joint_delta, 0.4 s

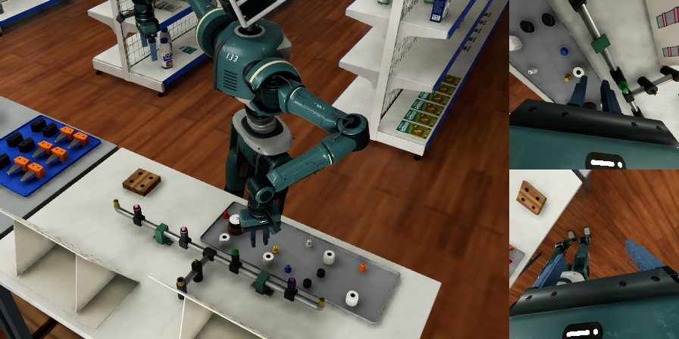R joints -11 113 36 128 -58 93 -131, 300 -296 1226, 0 0 -100, 0 -100 0, 110. L joints 81 109 -99 111 -93 73 -100, 253 537 993, 0 0 -100, 98 -21 0, 26. Torso joints 506. Base. Camera 721 1441 2127, -34 -68 -65, -90 44 1

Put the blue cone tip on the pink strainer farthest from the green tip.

R500501500499500500500500 L471568385483479365418500 B500500500
